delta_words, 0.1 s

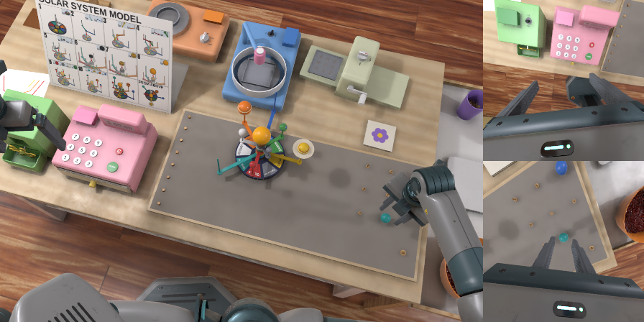R 400 1098 286, 0 100 0, 64 0 -77, 42. L -494 873 390, 0 100 0, 100 0 4, 128. Base. Camera 1177, -1 93 37, 100 1 0

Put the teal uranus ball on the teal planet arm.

R down 31 tipaway 0 L right 0 tipaway 0 B500500500
